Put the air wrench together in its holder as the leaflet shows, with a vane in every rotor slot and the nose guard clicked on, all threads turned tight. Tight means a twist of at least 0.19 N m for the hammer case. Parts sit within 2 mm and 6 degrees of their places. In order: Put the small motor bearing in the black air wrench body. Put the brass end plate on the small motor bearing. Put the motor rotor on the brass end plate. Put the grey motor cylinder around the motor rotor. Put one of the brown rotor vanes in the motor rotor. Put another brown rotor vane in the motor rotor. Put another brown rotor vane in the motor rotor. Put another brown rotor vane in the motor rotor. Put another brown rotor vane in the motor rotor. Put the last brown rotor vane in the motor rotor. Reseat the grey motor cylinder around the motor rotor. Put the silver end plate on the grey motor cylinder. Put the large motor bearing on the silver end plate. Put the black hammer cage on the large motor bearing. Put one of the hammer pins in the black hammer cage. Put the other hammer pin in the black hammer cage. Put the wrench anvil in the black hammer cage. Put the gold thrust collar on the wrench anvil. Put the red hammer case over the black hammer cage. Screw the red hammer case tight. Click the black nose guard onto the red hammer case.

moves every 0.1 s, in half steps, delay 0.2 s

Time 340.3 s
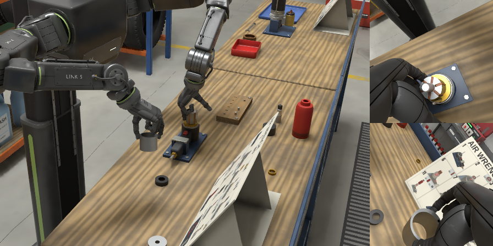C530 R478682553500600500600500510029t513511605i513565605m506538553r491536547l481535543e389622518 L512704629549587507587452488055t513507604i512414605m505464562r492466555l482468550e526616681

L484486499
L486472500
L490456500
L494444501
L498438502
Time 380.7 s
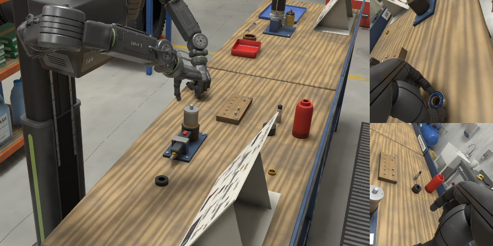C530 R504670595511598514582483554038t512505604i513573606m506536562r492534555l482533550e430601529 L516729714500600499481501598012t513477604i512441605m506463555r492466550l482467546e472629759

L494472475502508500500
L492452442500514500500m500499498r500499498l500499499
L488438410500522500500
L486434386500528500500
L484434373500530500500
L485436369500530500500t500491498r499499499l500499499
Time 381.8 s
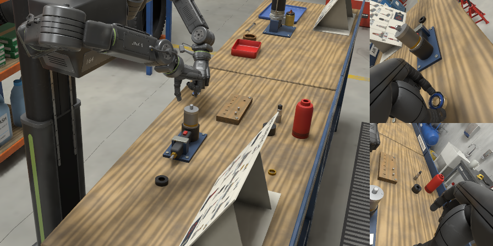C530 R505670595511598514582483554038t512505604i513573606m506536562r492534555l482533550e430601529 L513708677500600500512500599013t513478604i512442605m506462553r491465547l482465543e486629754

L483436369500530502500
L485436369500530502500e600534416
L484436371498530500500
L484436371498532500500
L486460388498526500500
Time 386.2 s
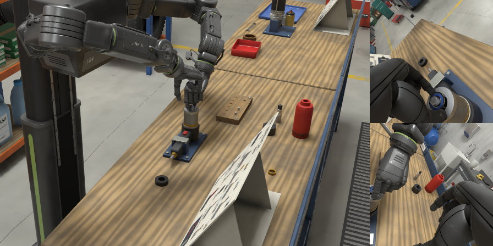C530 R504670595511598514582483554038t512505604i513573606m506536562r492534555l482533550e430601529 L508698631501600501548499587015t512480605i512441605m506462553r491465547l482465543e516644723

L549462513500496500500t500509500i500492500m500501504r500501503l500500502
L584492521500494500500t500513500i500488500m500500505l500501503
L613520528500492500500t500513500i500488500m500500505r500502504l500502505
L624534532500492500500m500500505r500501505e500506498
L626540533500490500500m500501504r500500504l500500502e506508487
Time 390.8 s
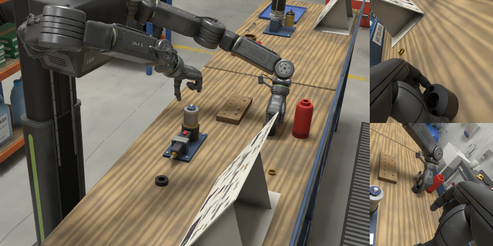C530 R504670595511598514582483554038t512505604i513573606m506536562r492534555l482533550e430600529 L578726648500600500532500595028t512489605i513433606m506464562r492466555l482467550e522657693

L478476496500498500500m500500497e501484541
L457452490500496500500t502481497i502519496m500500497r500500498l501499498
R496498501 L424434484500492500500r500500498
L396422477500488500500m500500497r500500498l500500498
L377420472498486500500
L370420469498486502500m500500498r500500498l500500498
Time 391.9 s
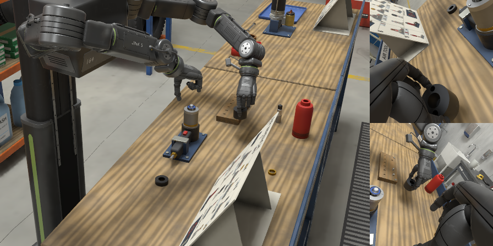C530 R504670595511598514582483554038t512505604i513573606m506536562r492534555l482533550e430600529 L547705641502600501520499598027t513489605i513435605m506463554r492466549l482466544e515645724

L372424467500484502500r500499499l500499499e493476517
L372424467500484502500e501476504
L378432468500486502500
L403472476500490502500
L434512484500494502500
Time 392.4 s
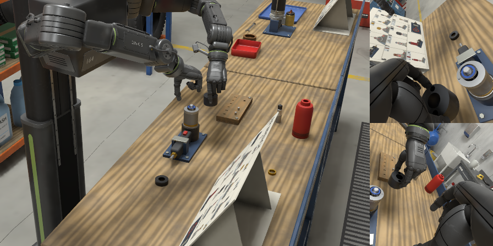C530 R504670595511598514582483554038t512505604i513573606m506536562r492534555l482533550e430600529 L521690634502600501510499600027t513489605i513435605m506463553r492465547l482465543e513638730

L463526491
L482518497
hold
hold
hold
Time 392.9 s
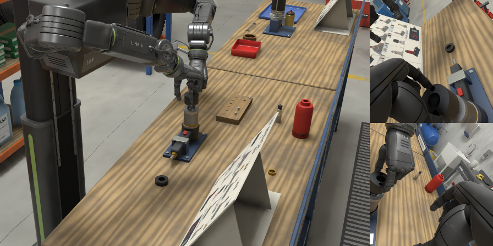C530 R505670595511598514582483554038t512505604i513573606m506536562r492534555l482533550e430601530 L508690631501600501505499600027t513489605i513435605m506463553r492465547l482465543e514639728

L500498498499500504500
L505500497501500508500
L505504497
L500506498
L498506500
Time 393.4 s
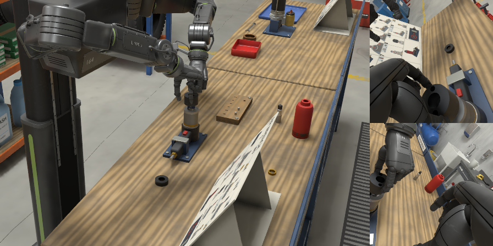C530 R504670595511598514582483554038t512505604i513573606m506536562r492534555l482533550e430601530 L508690631498600501505499600027t513489605i513435605m506463553r492465547l482465543e514639727

L496506501
L496504499
L498504500
L498502500
hold
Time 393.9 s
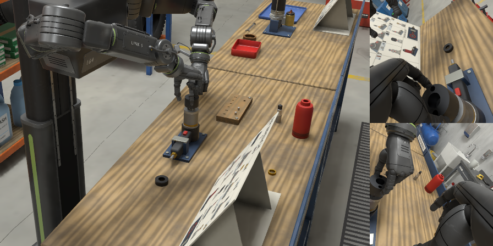C530 R504670595511598514582483554038t512505604i513573606m506536562r492534555l482533550e430601530 L508692631497600501505499600027t513489605i513435605m506463553r492465547l482465543e514640727

hold
hold
L496498499
L496502499500502500500
hold
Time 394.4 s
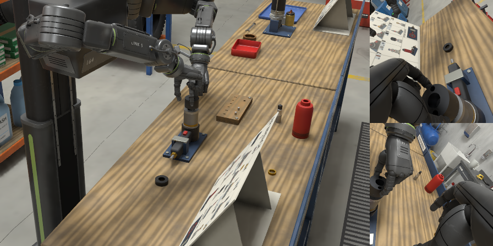C530 R504670595511598514582483554038t512505604i513573606m506536562r492534555l482533550e430601530 L508692631497600501505499600027t513489605i513435605m506463553r492465547l482465543e514640727

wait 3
Lt501490499i501510499
Lt500501500i500501500
L498498502500498500500i500499500
L498496502t500501500i500499500
L498484502500500500500t500502500i500498500
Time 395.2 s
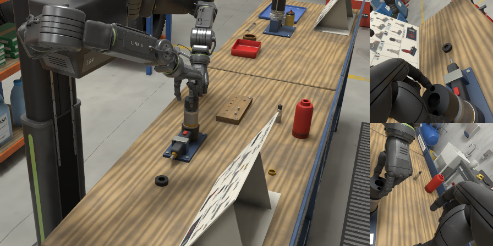C530 R504670595511598514582483554038t512505604i513573606m506536562r492534555l482533550e430601530 L508693630497600501506499600028t513489605i513434605m506463553r492465547l482465543e514640727

L498470500t500503500i500498500
L498460500t500505500i500494500m500501503r500501503l500501503
L496458499t500503500i500495500m500500505
L496470499m500500505r500502504l501502505
Lm500500505r500501505l500501503
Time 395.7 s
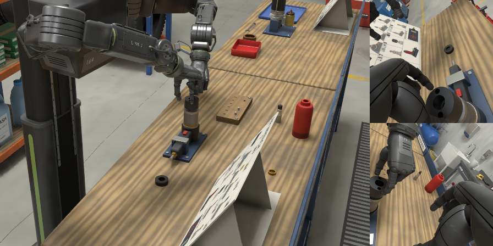C530 R504670595511598514582483554038t512505604i513573606m506536562r492534555l482533550e430601530 L508689631497600501506499600034t513493605i513430605m506463554r492465548l482465543e514639727

Lm500500504l500500502
Lm500500503l500500501
Lr500499502l501501502
hold
Ll500500501
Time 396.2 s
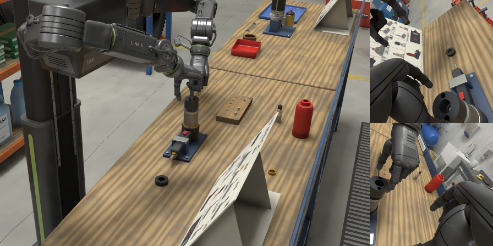C530 R504670595511598514582483554038t512505604i513573606m506536562r492534555l482533550e430601530 L508686630497600501506499600037t513495605i513427605m506463562r492466555l482467549e514638727

Lm500500501l500500501
L500500502
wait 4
Li500499500
Lt499503500i501495500m499500509
Lt500509500i504489500m498491527
Lt500513499i505487499m499467539
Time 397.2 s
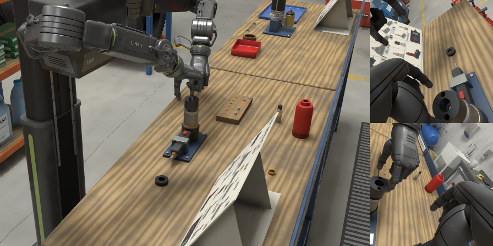C530 R504670595511598514582483554038t512505604i513573606m506536562r492534555l482533550e430601530 L508686631497600501506499600038t513495605i513426605m506463563r492466556l482467550e514638728

Lt500512498i505491499m500450531
Li504494499m501461515
Lm502477502
Lm501491500
Lt500501500
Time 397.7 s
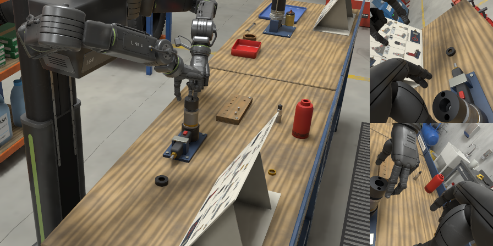C530 R504670595511598514582483554038t512505604i513573606m506536562r492534555l482533550e430601530 L508686631497600501506499600081t513510603i520411604m505415606r492466556l482467550e514638728

Lm500498500
hold
Lt500498501i500501500m500500499
L499484504500502500500t500488502i500506501m500506500
L504464509t500483502i500511501m500512500
L523468529500508500500i500509500m500512500
L547496553498514498500t500491500m500511500
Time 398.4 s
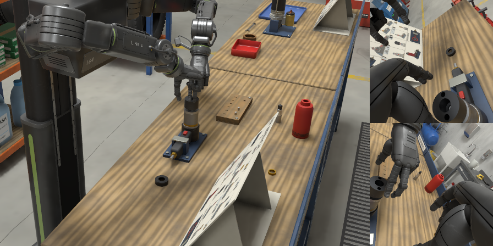C530 R504670595511598514582483554038t512505604i513573606m506536562r492534555l482533550e430601530 L509685631496600501506499600076t512504605i520417606m505414605r492466556l482467550e514637728

L568528575498520498500t500492499i500507499m500512500
L578548587498522498500t500490499i500509499m500512500
L581556590500524498500t500489500i500510500m500512500
L579558589500524498500t500489500i500512500m500512500
L580560587500524498500t500492500i500512500m500505500
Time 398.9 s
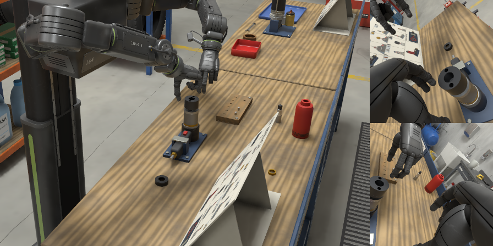C530 R504670595511598514582483554038t512505604i513573606m506536562r492534555l482533550e430601529 L518686642497600500516500599045t513488605i520430605m505432606r492466556l482467550e508636736

L578558587499524496500t500497500i500506500m500505500e493502507
L579558589499524496500i500501500
L579558589501524496500t501495499i500502500m500505499r500500499l500500499
L578560589501524496500t500499500m500501500r500501500l500500499
L578558587501524496500t500494499i500504499m500503499r500500499
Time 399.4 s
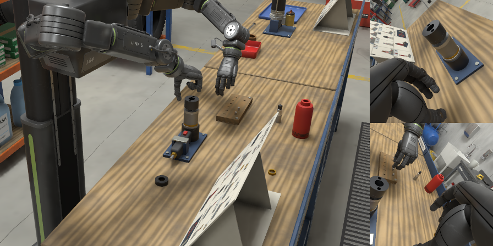C530 R504669595511598514582483554038t512505604i513573606m506536562r492534555l482533550e430600529 L536698660498600500532501595023t513478605i520442606m505443606r492466556l482467550e504637740

L566560575501520496500t500501500i500501500m500499500r500500501l500500501
L551560556500516498500l500500501
L531550534502510498500
hold
hold
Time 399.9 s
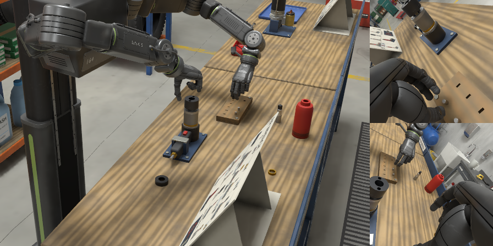C530 R505670595511598514582483554038t512505604i513573606m506536562r492534555l482533550e430600529 L551711677499600499546501589018t513476604i520445605m505445605r492466556l482467550e508642735

hold
hold
hold
hold
hold
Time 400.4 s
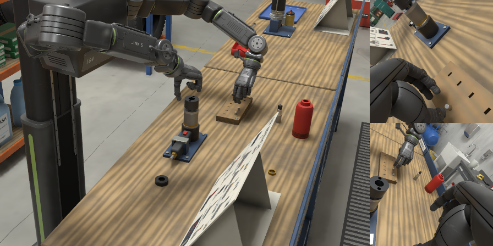C530 R504670595511598514582483554038t512505604i513573606m506536562r492534555l482533550e430600529 L553715679500600500548500587020t513477604i520445605m505444605r492466556l482467550e509643734

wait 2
L496518497
L496538497
L496548497
L498542500500500498500
L498526500
L496512499
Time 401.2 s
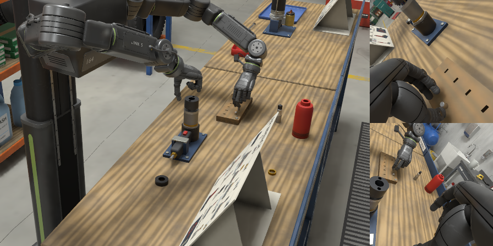C530 R505670595511598514582483554038t512505604i513573606m506536562r492534555l482533550e430600529 L553721679499600500548500587020t513477604i520445605m505444605r492466556l482467550e510646732

L496502499
hold
hold
Lt500498500i500503500m500503500
Lt500496500i500505500m500505500
Lt500496500i500506500
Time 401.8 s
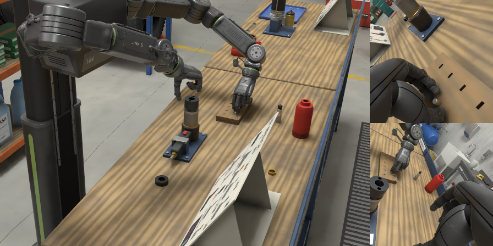C530 R504670595511598514582483554038t512505604i513573606m506536562r492534555l482533550e430600529 L553723679500600500548500587019t513477604i520445605m505444605r492466556l482467550e510647731

Lt500496500i500506500m500505500
Lt500496500i500506500m500505500
Li500506500m500505500
Lt500496500i500506499m500505500
Lt500496500m500505500
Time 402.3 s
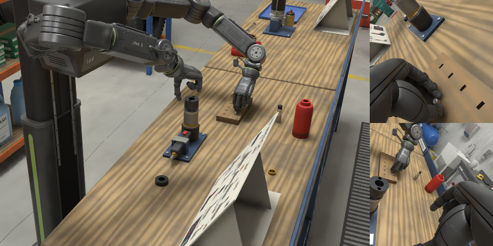C530 R504670595511598514582483554038t512505604i513573606m506536562r492534555l482533550e430600529 L553723679500600500548500588004t513470604i520454606m505453605r492466556l482467550e510647731

Lt500499500m500501500
Lt500495498i499503499m500502498r500500498l500500499
L498496500l501500498
L496472499t500494498i499503499m500503498r500500497
L491446492l501500498e496474513
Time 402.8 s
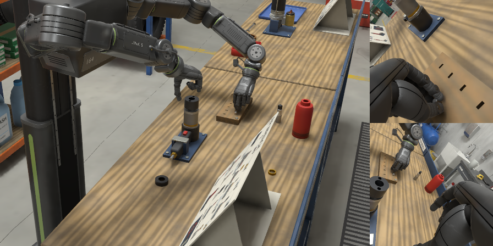C530 R504670595511598514582483554038t512505604i513573606m506536562r492534555l482533550e430600529 L553723679500600500548500588000t513469604i520457605m505455605r492466555l482467550e510647731

L470428472498500500500r500500498l500500498e490464523
L446422450i499503499r500500498
L427424430496500501500
L418426422
L415430418496500501500m499503499r499499499l500499499
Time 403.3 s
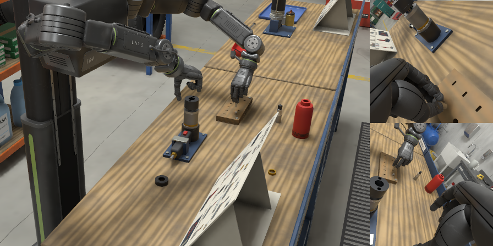C530 R504670595511598514582483554038t512505604i513573606m506536562r492534555l482533550e430600529 L547711672501600499548500588000t513469604i520458605m506455605r492466552l482467547e507641736

L415430418496500501500
L415430418496500501500
L413430417496500501500
L414430415494500501500
L414430415
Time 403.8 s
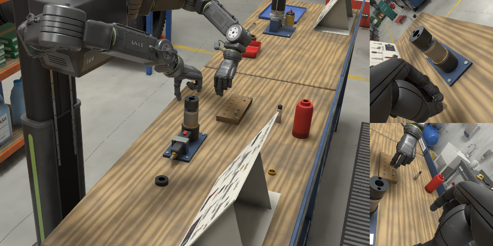C530 R504670595511598514582483554038t512505604i513573606m506536562r492534555l482533550e430600529 L532698657501600498548502588000t513468604i520458605m505455605r491465551l482466546e506638738

L415430418493502503500e525492472
L417434420e530492467
L430458435e528496466
L446484450498500502500e523504472
L469500470e516502480
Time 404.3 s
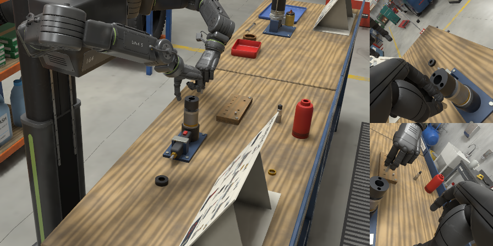C530 R504670595511598514582483554038t512505604i513573606m506536562r492534555l482533550e430600529 L514684640500600494549505587000t513468604i520458605m505455605r491465551l482466546e509636734

L484504487e508500491
Le503502496
hold
L498498500498500500500
L498498500
